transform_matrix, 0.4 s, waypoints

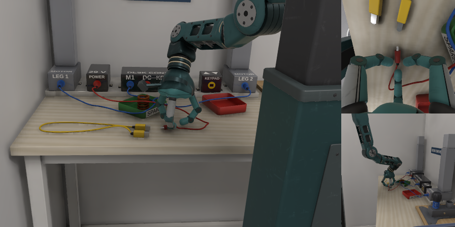R 312 154 790, 1 0 -100, 88 -47 1, 25, tips 0 -21 136, 18 10 136, -18 10 136. Base. Camera -548 377 1189, 90 -22 -38, -22 -97 4
matrix: 0.472 0.882 0.007 0.312 0.882 -0.472 -0.003 0.154 0.001 0.008 -1.000 0.790; gripper: 0.025; thumb: 0.000 -0.021 0.136; index: 0.018 0.010 0.136; middle: -0.018 0.010 0.136
base: 0.000 0.000 0.000

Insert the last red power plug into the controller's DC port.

matrix: 0.472 0.882 0.009 0.312 0.882 -0.472 0.000 0.155 0.004 0.007 -1.000 0.776; thumb: 0.000 -0.021 0.137; index: 0.018 0.011 0.136
